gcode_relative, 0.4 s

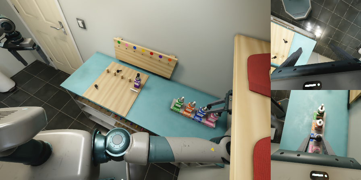R 272 -841 175, 22 34 -91, 84 -55 0, 49. L 640 288 307, 0 0 -100, 0 100 0, 128. Base. Camera -26 -279 894, 56 -9 -82, -11 -99 4

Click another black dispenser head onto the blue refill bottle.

T1 G91 G1 X2.1 Y3.9 Z-1.0 A-1.7 B1.1 C0.0 S39.0
